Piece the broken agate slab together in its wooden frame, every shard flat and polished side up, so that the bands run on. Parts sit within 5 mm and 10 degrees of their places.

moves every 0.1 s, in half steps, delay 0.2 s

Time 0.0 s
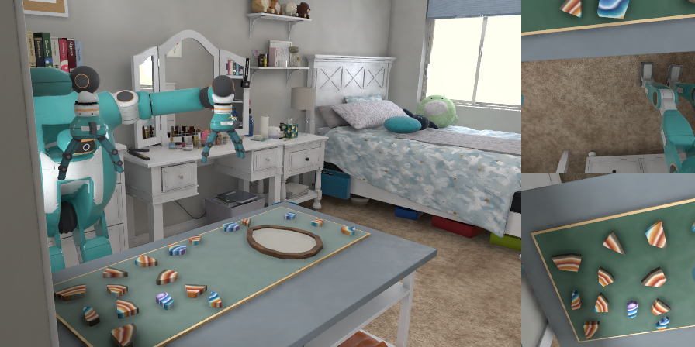C514 R384569534500600500578500563126t500425646i512574647m488574647e309517527 L464576617500600500421499438126t500575645i512426647m488426647e447533689

hold
B500501501
B501504502
B503509505
B504513507
B505517510
B506521512
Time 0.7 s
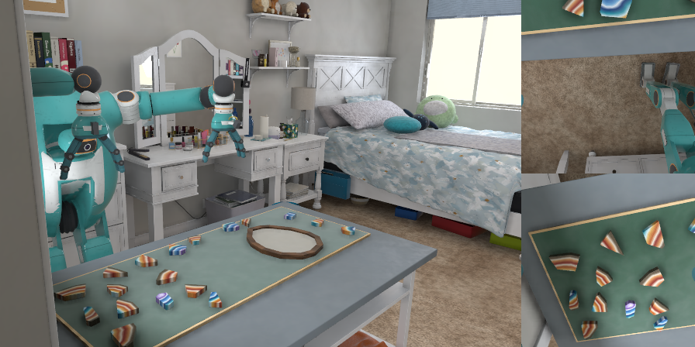C514 R386569535500600500577500563126t500425646i512574647m488574647e312517528 L465576619500600500422500438126t500575645i512426647m488426647e448533690

B508525514
B509528516
B509531517
B509533519
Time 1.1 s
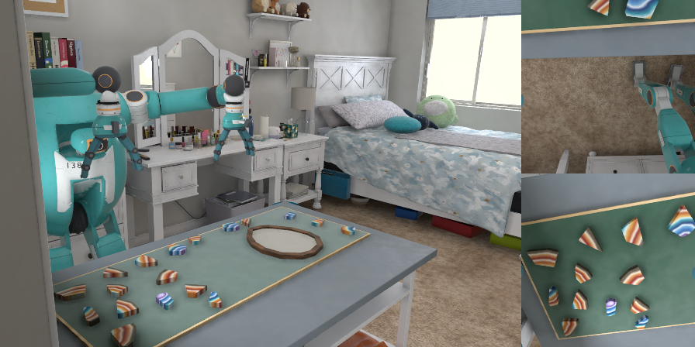C514 R398569541500600500575500566126t500425646i512574647m488574647e324517531 L474576627500600500424500435126t500575645i512426647m488426647e454533698

B510535520
B511537521
B511538521
B511538522
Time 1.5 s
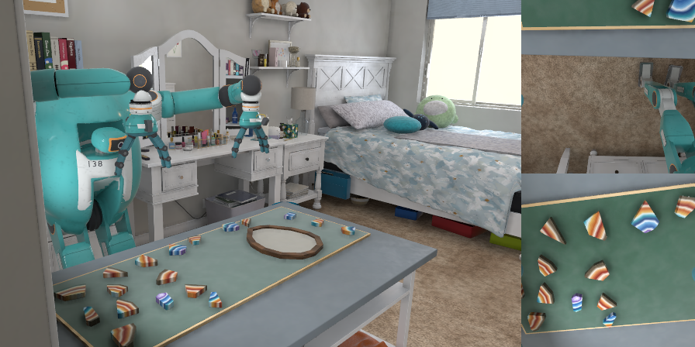C514 R417569551500600500571500570126t500425646i512574647m488574647e343517537 L488576642500600500428500431126t500575645i512426647m488426647e464533711

B511539522
B511539522
B511538522
B511536521
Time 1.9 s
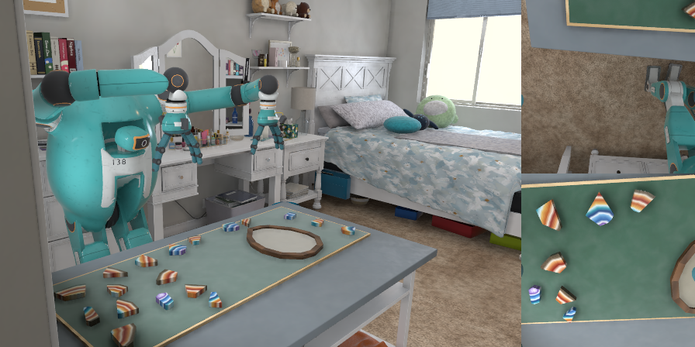C514 R438569565500600500567500574126t500425646i512574647m488574647e366517546 L503576660500600500432499426126t500575645i512426647m488426647e475533727

B510534520
B510532518
B509530517
B508527515
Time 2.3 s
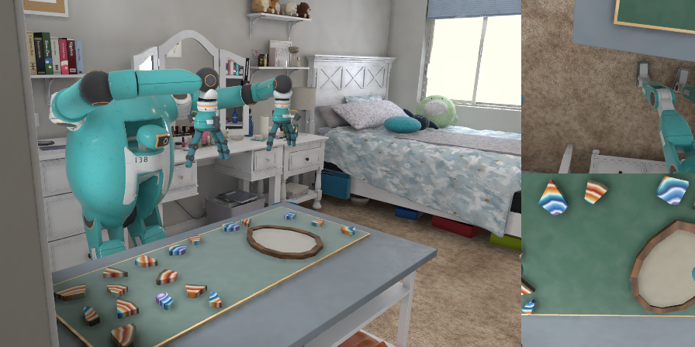C514 R458569579500600500562500579126t500425646i512574647m488574647e387517555 L517576678500600500437499422126t500575645i512426647m488426647e484533743

B507523513
B506519511
B504515509
B503511506
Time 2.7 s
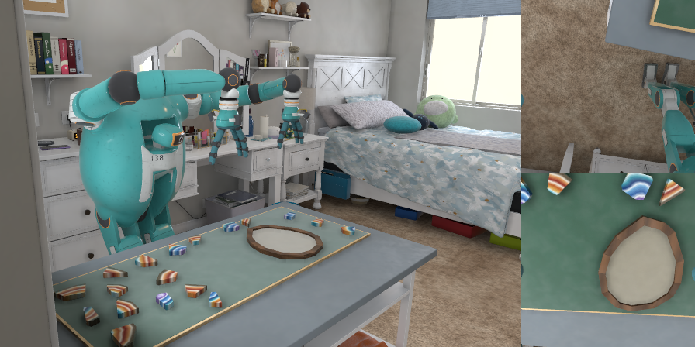C514 R472569590500600500558500581126t500425646i512574647m488574647e402517563 L526576692500600499441499419126t500575645i512426647m488426647e491533756

B502507504
hold
hold
hold
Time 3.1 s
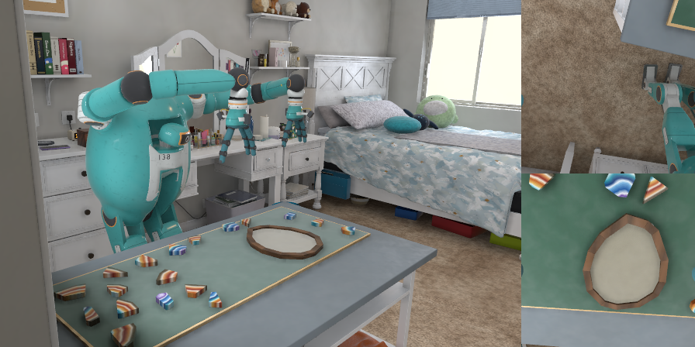C514 R478569595500600500557500582126t500425646i512574647m488574647e408517567 L530576698500600499443499418126t500575645i512426647m488426647e493533761

hold
hold
hold
hold
